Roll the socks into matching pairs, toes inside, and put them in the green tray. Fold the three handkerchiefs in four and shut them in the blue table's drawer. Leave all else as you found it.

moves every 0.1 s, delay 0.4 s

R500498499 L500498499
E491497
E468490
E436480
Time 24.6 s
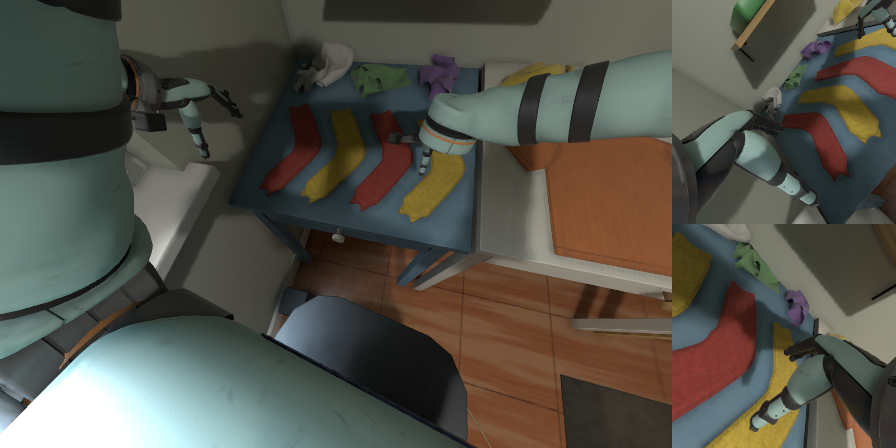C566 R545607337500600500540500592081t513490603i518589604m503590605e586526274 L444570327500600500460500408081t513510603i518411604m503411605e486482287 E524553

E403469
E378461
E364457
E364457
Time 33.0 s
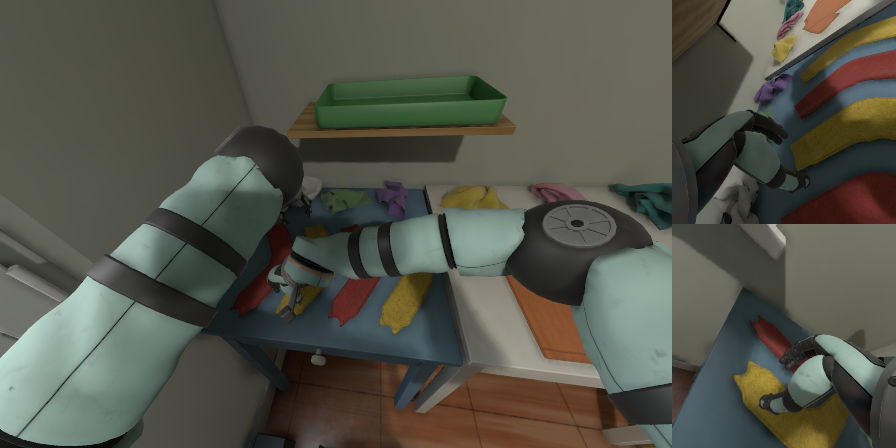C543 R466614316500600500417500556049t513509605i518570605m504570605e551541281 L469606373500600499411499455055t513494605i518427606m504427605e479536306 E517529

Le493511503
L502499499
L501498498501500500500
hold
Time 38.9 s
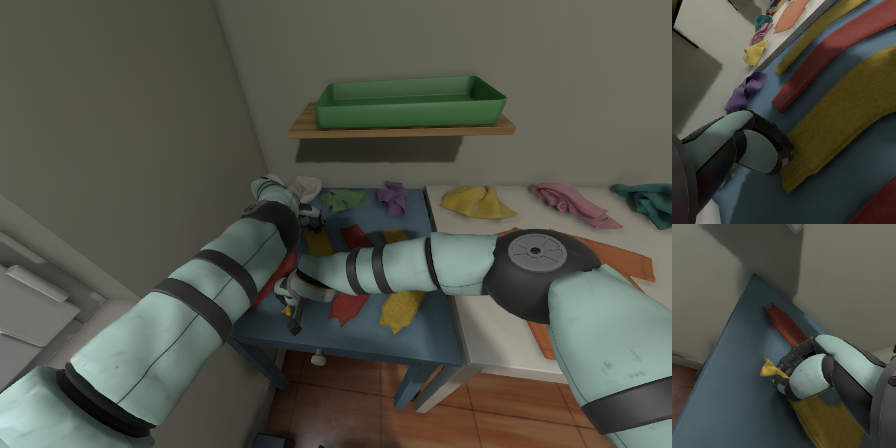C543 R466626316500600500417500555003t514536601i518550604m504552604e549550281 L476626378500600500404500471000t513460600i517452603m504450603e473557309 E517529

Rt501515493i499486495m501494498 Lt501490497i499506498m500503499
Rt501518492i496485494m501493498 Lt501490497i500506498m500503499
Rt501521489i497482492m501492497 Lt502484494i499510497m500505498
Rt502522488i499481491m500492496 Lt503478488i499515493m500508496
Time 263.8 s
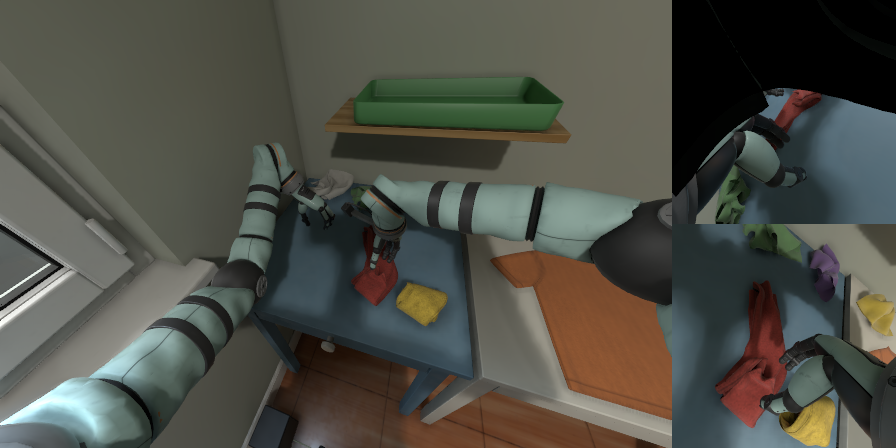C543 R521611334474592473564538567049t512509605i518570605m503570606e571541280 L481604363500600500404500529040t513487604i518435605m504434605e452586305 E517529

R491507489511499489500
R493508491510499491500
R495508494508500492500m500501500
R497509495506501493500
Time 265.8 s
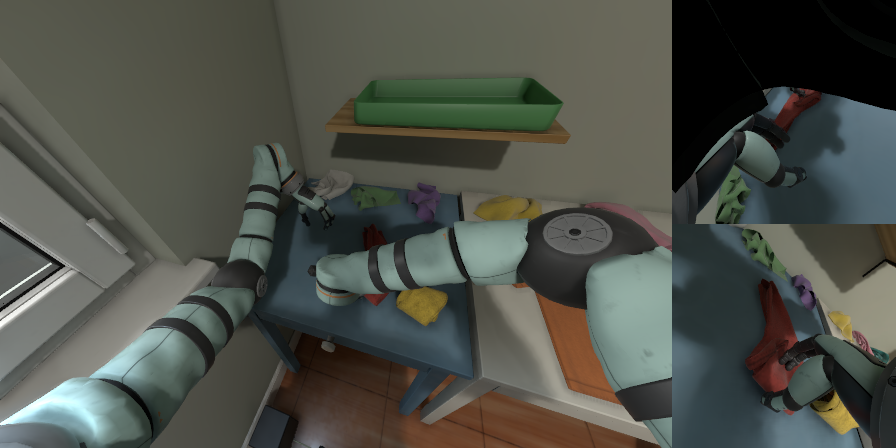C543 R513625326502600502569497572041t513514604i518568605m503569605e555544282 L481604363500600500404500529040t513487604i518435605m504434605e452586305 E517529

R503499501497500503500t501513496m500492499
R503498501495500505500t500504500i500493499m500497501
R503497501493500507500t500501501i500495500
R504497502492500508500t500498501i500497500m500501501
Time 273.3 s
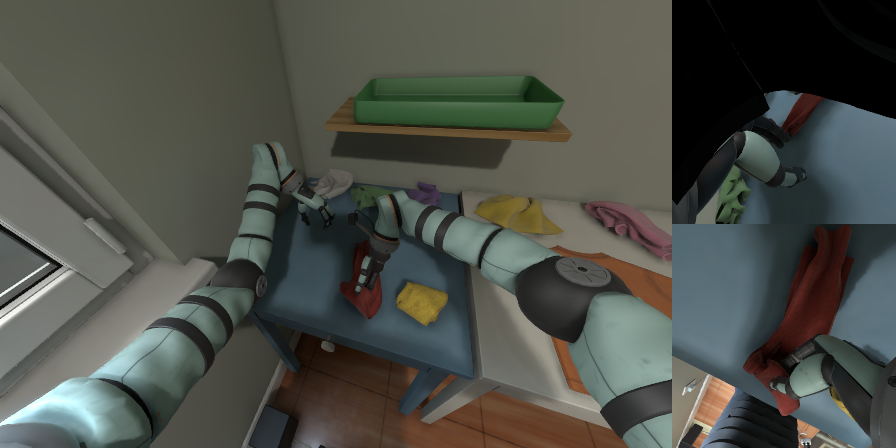C543 R508618321447539425523592531002t513531605i516547605m502545604e559561280 L481603362500600500404500529040t513487604i518435605m504434605e451586305 E517529

R504501504506499496500
R503500500
hold
hold
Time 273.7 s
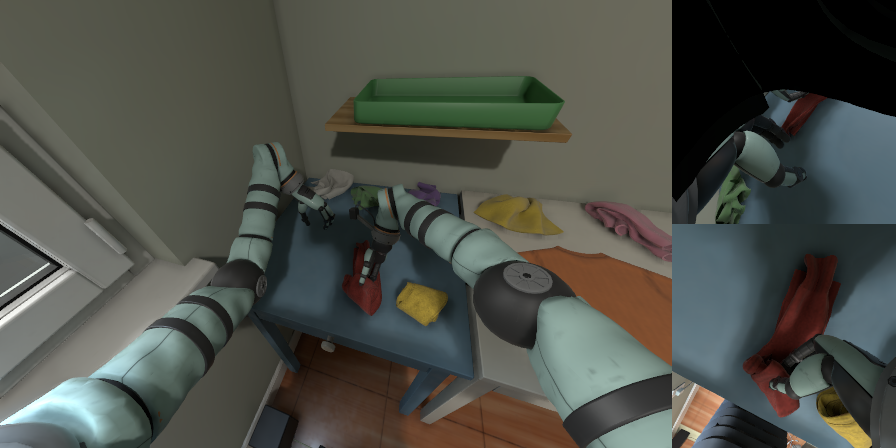C543 R511620327451545425525589538002t513531604i516547605m502545604e547562280 L481604363500600500404500529040t513487604i518435605m504434605e452586305 E517529

hold
hold
hold
R502498496502500498500t504530485i501482492
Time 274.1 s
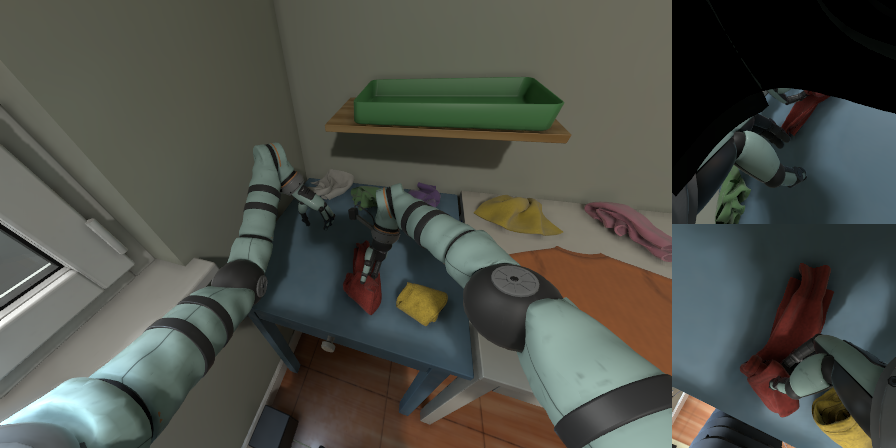C543 R511620328452548426526588540002t513532604i516547605m502546604e547562280 L481604363500600500404500529040t513487604i518435605m504434605e452586305 E517529

R502498497505500497500t502518493i501490496m501497498
R502497497509500495500t500503499i502499500m501502501
R502497497511500493500t500498500i502502501m501504501
R502497498513500492500t499495500i501505501m501507501
R502497499514500491500t499497500i501503500m501504500
R501497500514500491500t500493499i501507499m500506500
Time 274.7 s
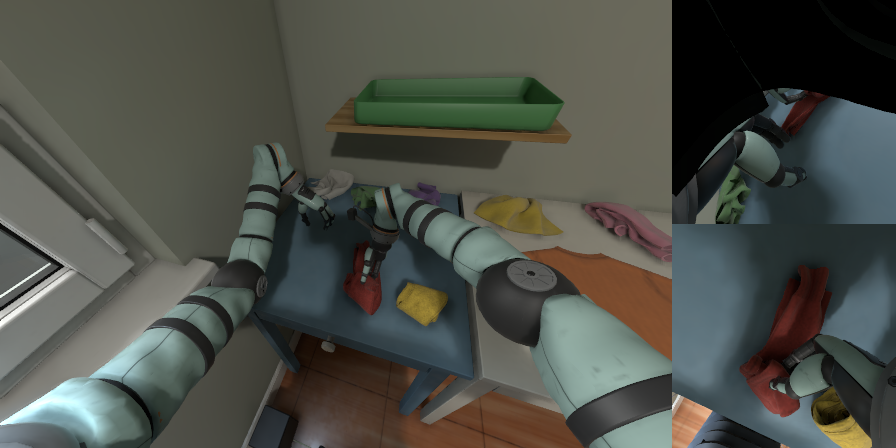C543 R511621328455554429529584545003t513531605i516547605m503546604e556559281 L481604363500600500404500529040t513487604i518435605m504434605e452586305 E517529

R501497500514500492500t500498500i500501500m500501500
R502498500514500492500t500496500i500504500m500504500
R502498500514500491500m500502500
R501498500514500491500t500497500i500503500m500503500
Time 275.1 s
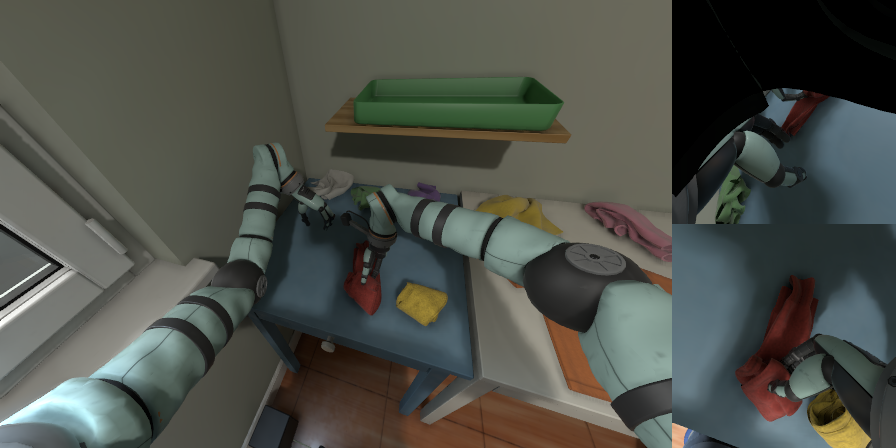C543 R512621329463573442540569561013t512527605i518552606m504552605e565554281 L481604363500600500404500529040t513487604i518435605m504434605e452586305 E517529

R501498500514500491500t500499500
R501499499512500492500t500497500i500503500m500503500
R501499499509500494500t500498500i500502500m500502500
R501497499t500495500i500504500m500504500
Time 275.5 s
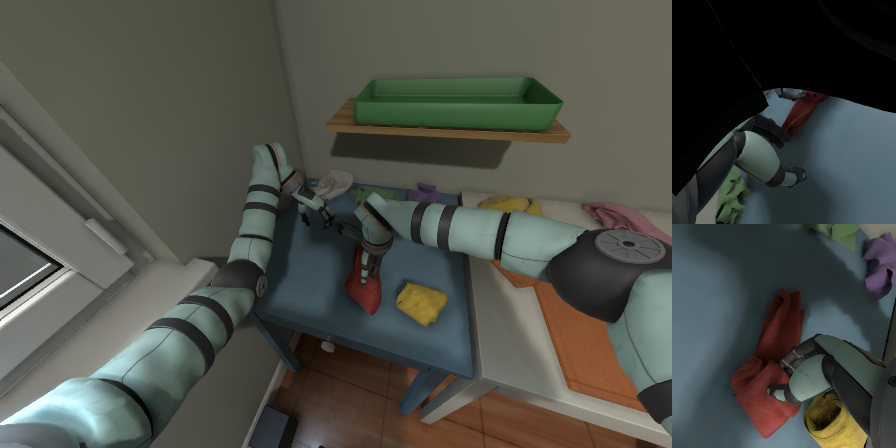C543 R513621330474587459547548574020t512523605i518556606m504556605e567549281 L481604363500600500404500529040t513487604i518435605m504434605e452586305 E517529

R501495498501500499500t500498500i500501500m500501500
R500491498t500493500i500506500m500506500
R500488497t500499500i500501500m500501500
R500488497t501494500i500506500m500507500
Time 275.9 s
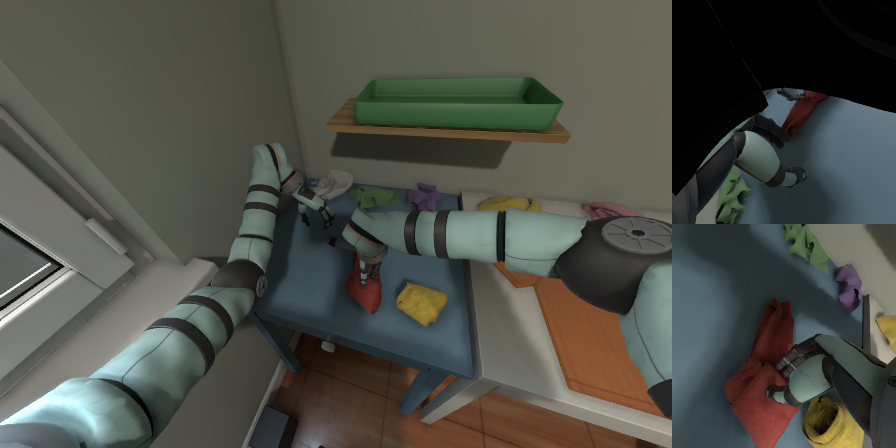C543 R513621331483595474551531580026t512521605i518558606m504558605e566546281 L481604363500600500404500529040t513487604i518435605m504434605e452586305 E517529

R500491498
Rm500504500
R501497499
Rt500499500
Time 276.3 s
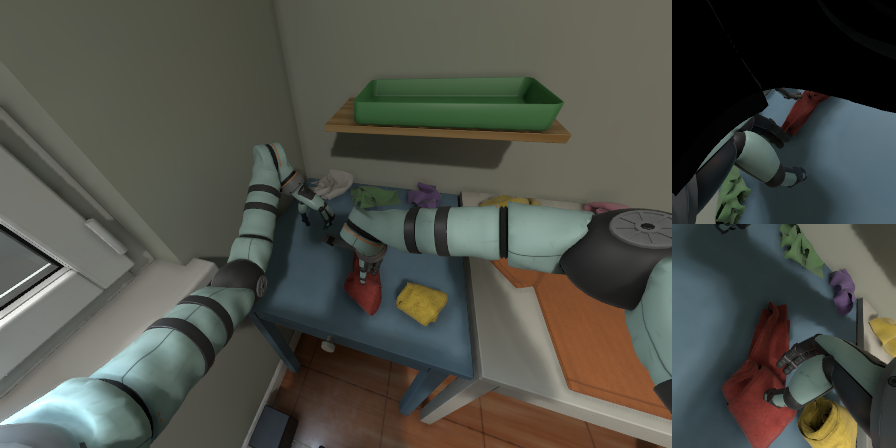C543 R513618330484595474552530580034t512516605i518562606m504562605e567543281 L481604363500600500404500529040t513487604i518435605m504434605e452586305 E517529

hold
hold
R500498497501501500500t500498500i500502500m500502500
R499498496503502499500
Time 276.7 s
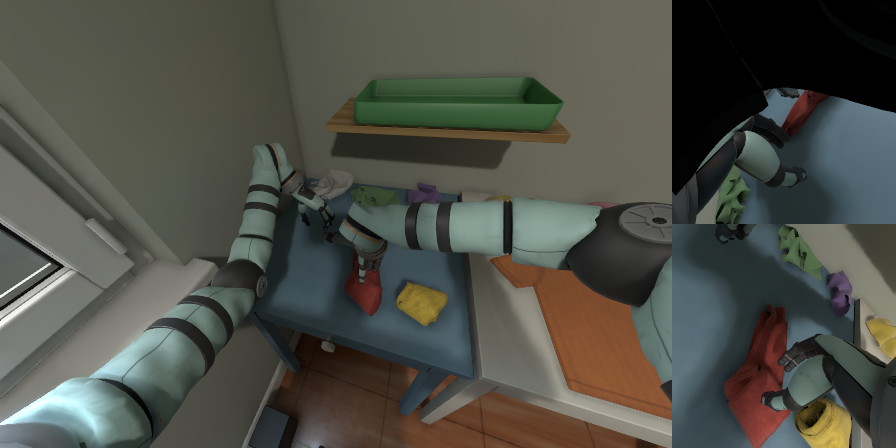C543 R513616330484595474552531580042t513512605i518566606m504567606e567543281 L481604363500600500404500529040t513487604i518435605m504434605e452586305 E517529

R499499494505503496500t500495500i500505500m500504500
R498499492507505495500t500498500i499502500m500502500
R497498490508506494500t500493500i499507500m500506500
R497498489509506493500t500498500i500502500m500502500
R497499490509505492500t500493500i500507500m500507500
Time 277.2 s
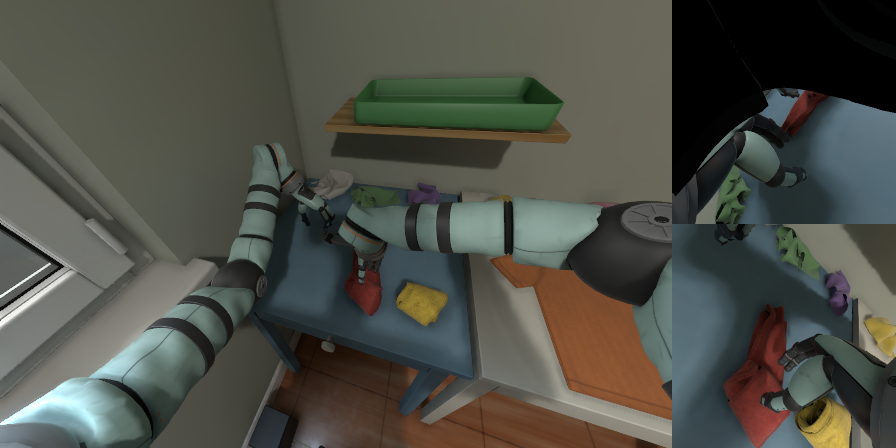C543 R513616329484596476553529580044t513511605i518567606m504568606e567542281 L481604363500600500404500529040t513487604i518435605m504434605e452586305 E517529

R497499491509504492500t500497500i500503500m500503500
R497500492509502493500t500494500i500506500m500506500
R497501493508501493500i500503500m500503500
R497503494508500493500t500495500i500504500m500504500
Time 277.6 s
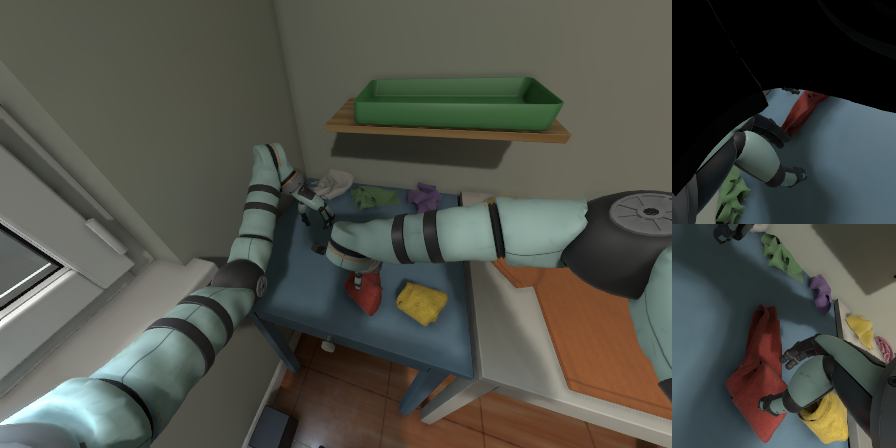C543 R512616326491599489562514578054t513506605i517573606m503573606e562539281 L481604363500600500404500529040t513487604i518435605m504434605e452586305 E517529

R497505495508500493500m500503500
R497507495507500494500
R498507496506500494500
R499505497506500494500
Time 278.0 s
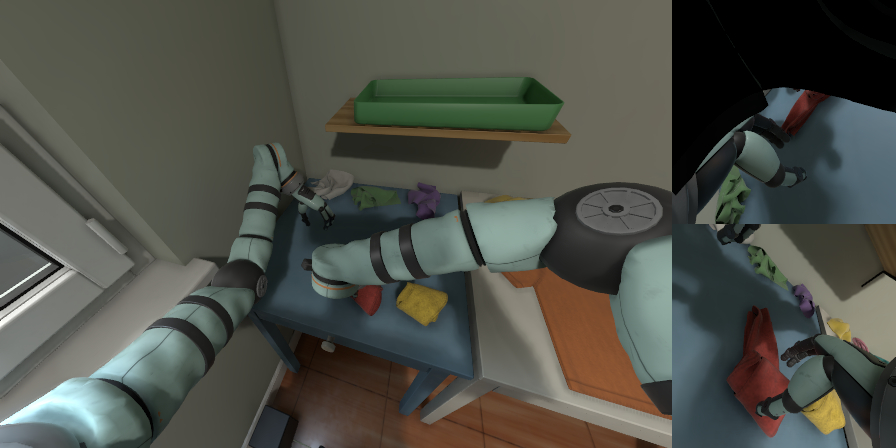C543 R511617324502600503565497576065t513501605i518578606m503578606e555537281 L481604363500600500404500529040t513487604i518435605m504434605e452586305 E517529

R499503497506500495500e489509499
R500501498504500497500e499513501
Re507513502
R501500499501500499500t500501500i500501500
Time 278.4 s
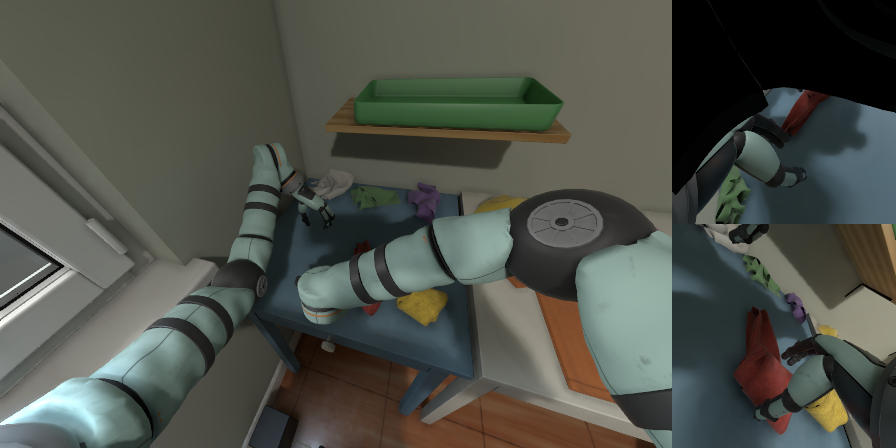C543 R510621323513598514564480574071t513498605i518581606m503581606e545538280 L481604363500600500404500529040t513487604i518435605m504434605e452586305 E517529

R500501499503500498500t500506501i500497501m500498500
R499501498504500497500t500500499i500501500m500500499
R500501498503500498500t500507501i500496501m500498500
Rt500498499i500502499m500499500
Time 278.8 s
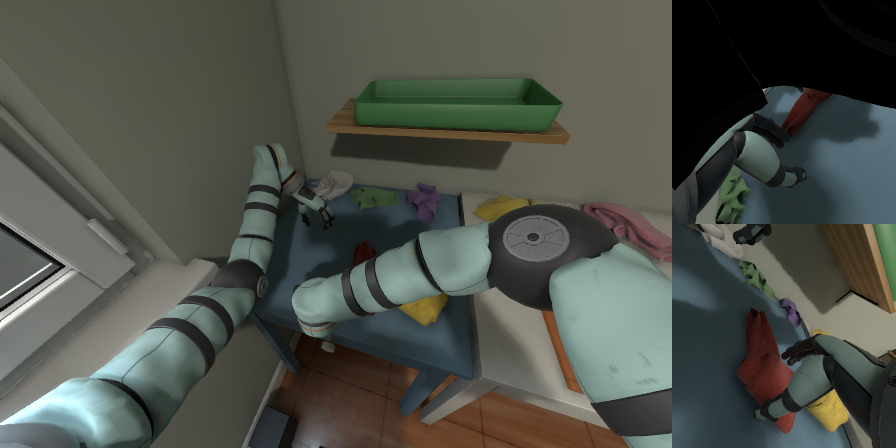C543 R510622323517597519563474573071t513498605i518581606m503581606e545542281 L482604363500600500404500529040t513487604i518435605m504434605e452586305 E517529

R501500499t500500499i500499499
R501500499t500501499m500496500e498500500
R501500499i500497500e498497499
R501499500499500501500t500505500i500496500m500495500e500499500
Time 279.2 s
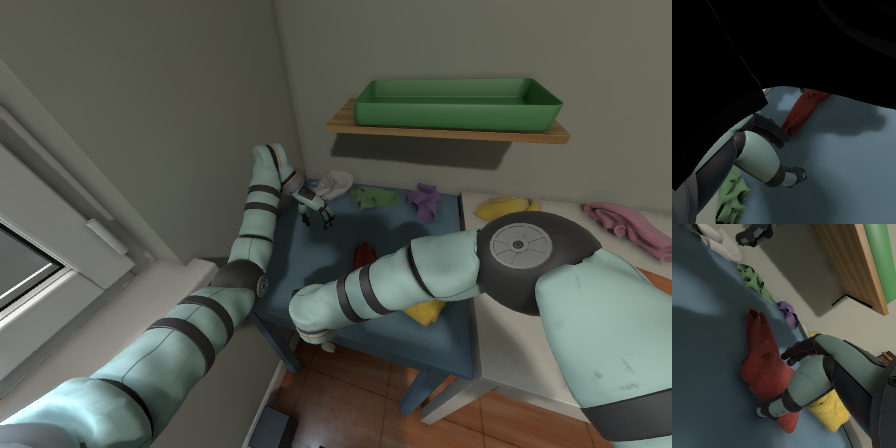C543 R510623323520595523562469572065t513502605i518579606m503579605e543543280 L482604363500600500404500529040t513487604i518435605m504434605e452586305 E517529

R501499500498500502500i500495500m500496500
Rt500506500m500495500
R502499500498500501500i500496500m500495500
R502498500498500502500t500506500i500495500m500495500
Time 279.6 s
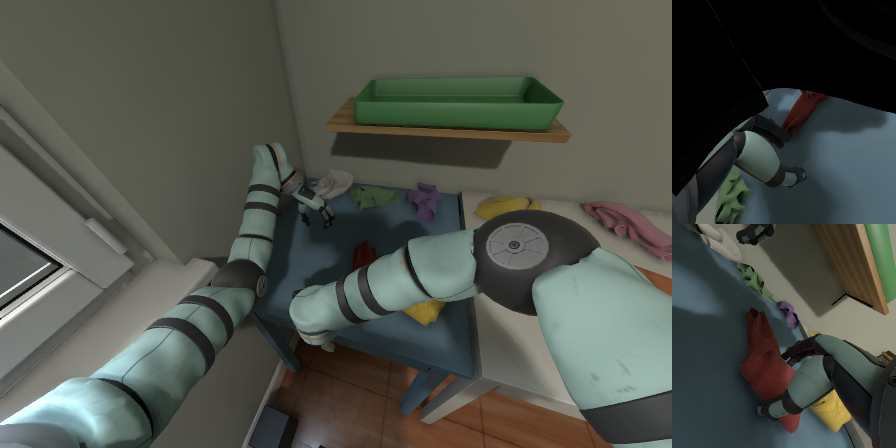C543 R510623322520595523562469572063t513502604i518579605m503576605e542542280 L481604363500600500404500529040t513487604i518435605m504434605e452586305 E517529

R501498500498500503500m500496500
R502498500496500504500t500505500i500496500m500495500
R503498501494500505500t500504500i500495500m500495500
R502498501493500506500t500504500i500495500m500495500
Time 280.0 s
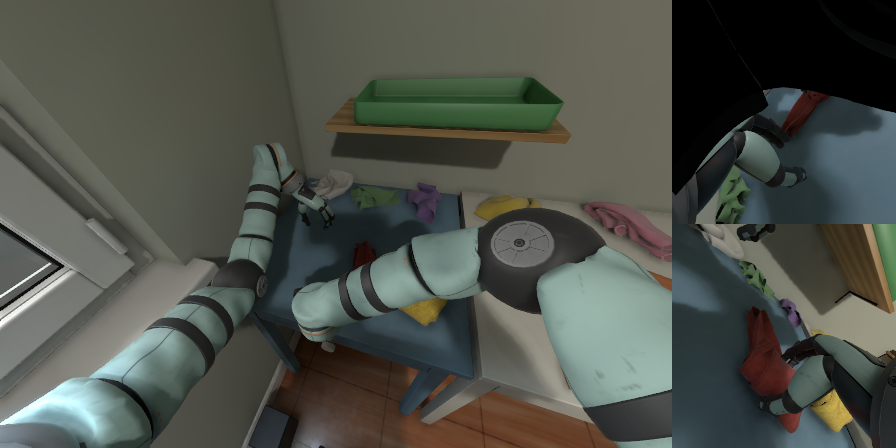C543 R510624323518596520563473573051t513508604i518573605m504570605e544542280 L481604363500600500404500529040t513487604i518435605m504434605e452586305 E517529

R503498501492500507500t500504500i500495500m500495500
R502497501492500507500t500504500i500495500m500495500
R502498501493500507500i500495500m500496500
R502498501494500506500t500504500i500494500m500496500
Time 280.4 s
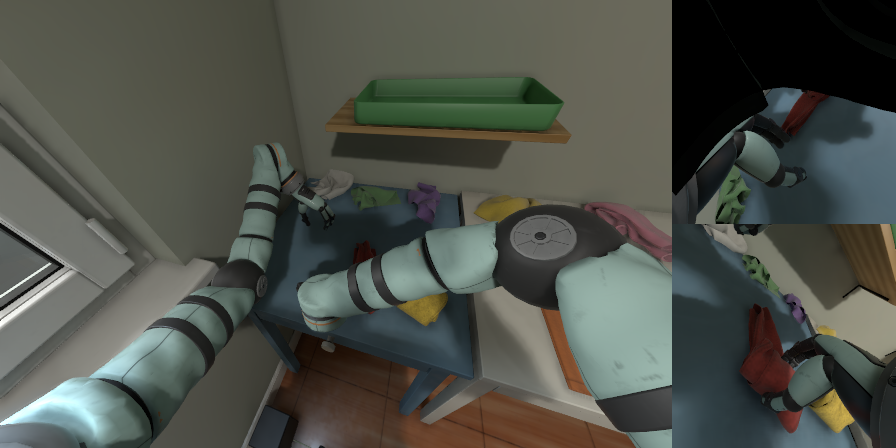C543 R510624323511598513564483575041t513513604i518567605m504565605e549542281 L481604363500600500404500529040t513487604i518435605m504434605e452586305 E517529

R502498500496500504500m500498500
R502499499497500502500t500504500
Rt500509499i500493499m500496499
R500498499t501520494i500486496m500492497
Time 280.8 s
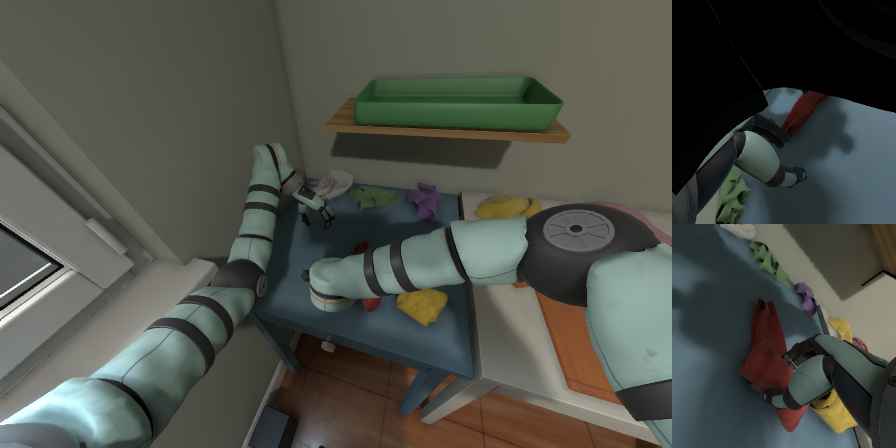C543 R511623324501600501565498576031t513517604i518561605m504559605e556543282 L481604363500600500404500529040t513487604i518435605m504434605e452586305 E517529

Rt502523493i500484495m500490497
Rt501513496i500490497m500493498
Rt500504499i499496499m500497500
Rt500498501i499499500m500500501
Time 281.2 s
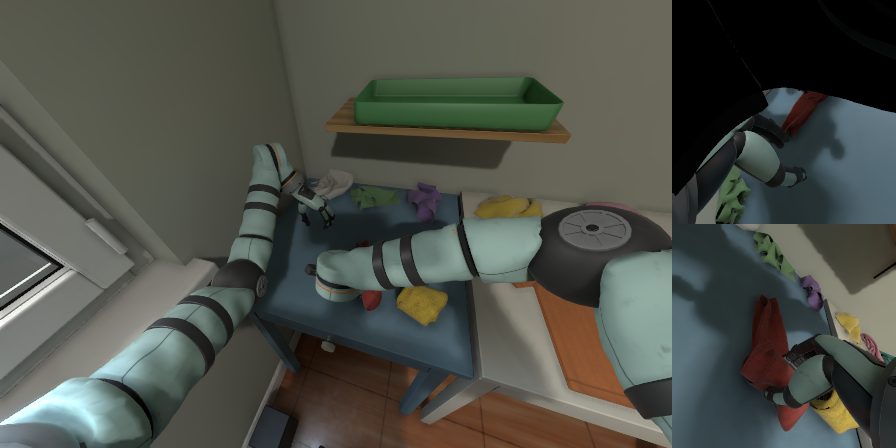C543 R511623324499600498565503576021t513523604i518556605m504556605e557543282 L481604363500600500404500529040t513487604i518435605m504434605e452586305 E517529

Rt499493502i500502501m500501502
Rm500501501
Rt500497501i500500501
Rm500499500
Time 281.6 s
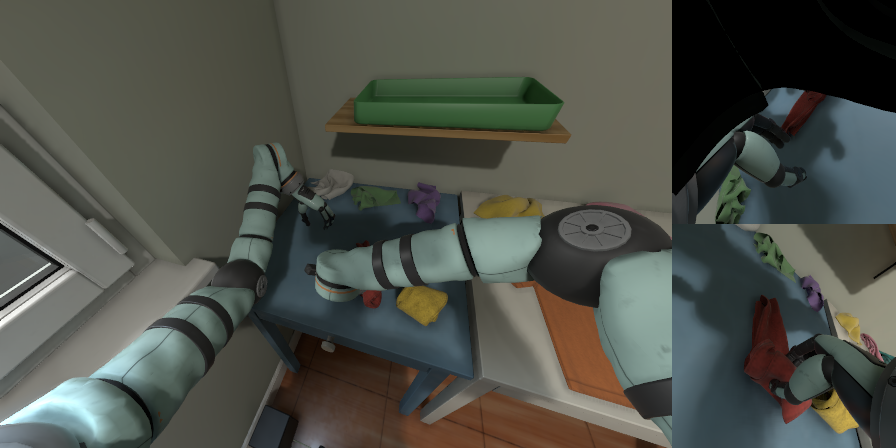C543 R511623324499600498565503576009t513529603i518551604m503551604e557543282 L481604363500600500404500529040t513487604i518435605m504434605e452586305 E517529

hold
Rt500501500
Ri500499500m500499500
hold
R499498498499499502500t500501500m500499500
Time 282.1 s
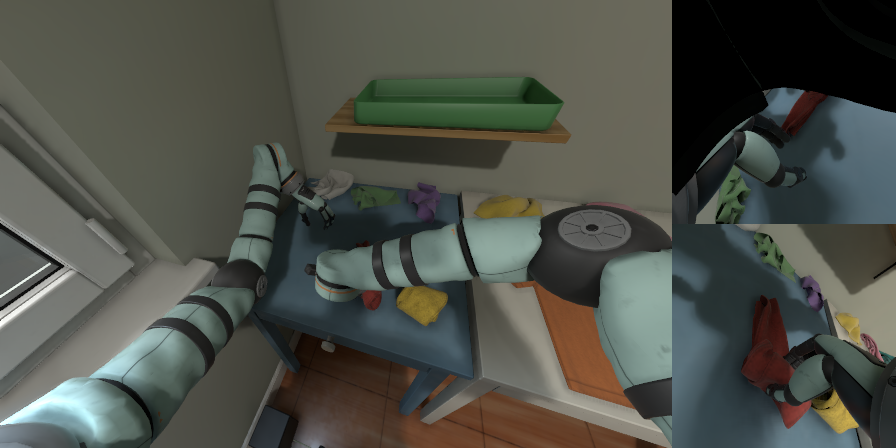C543 R511623324499600498565503576017t513523605i517552606m503551605e557543282 L481604363500600500404500529040t513487604i518435605m504434605e452586305 E517529

R497497496497497503500
R496496493494495505500t500502500
R494495491492494506500i500499500m500499500
R493495491491493507500
R493496491491493507500i500498500
R494496492492493506500t500502500m500499500
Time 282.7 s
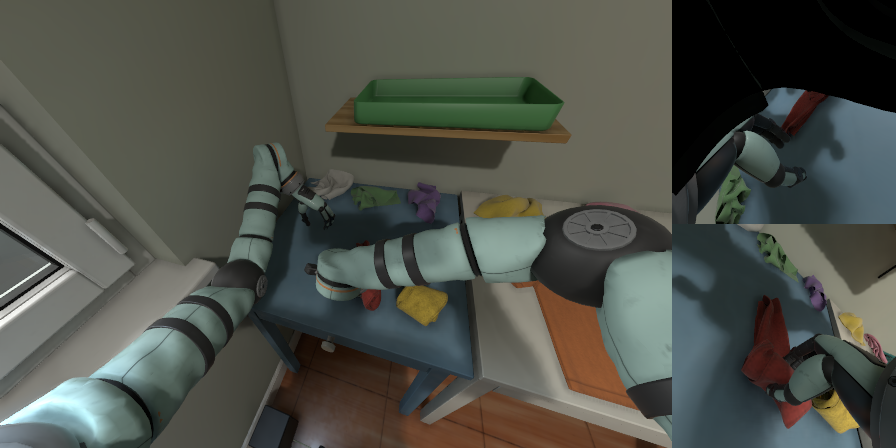C543 R510623323496600494563507578016t513523605i517552606m503551605e559543282 L481604363500600500404500529040t513487604i518435605m504434605e452586305 E517529

R494496493492493505500i500498499
R494496493492493505500i500498499m500498499
R494496493493493505500
R496497495493493504500m500498500
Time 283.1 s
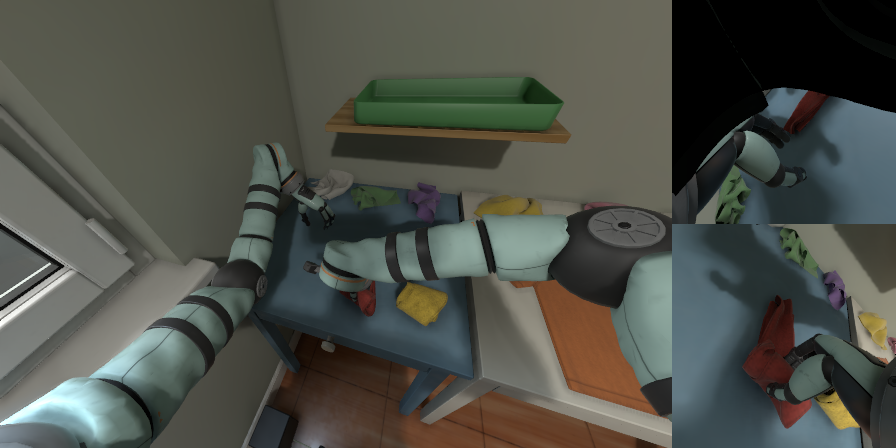C543 R507622319488598482554522581014t513524605i517552606m503550606e563544282 L481604363500600500404500529040t513487604i518435605m504434605e452586305 E517529

R497497497492494504500t500502499m500499500
R498497499491495504500
R499497500491495504500
R500497501491495504500
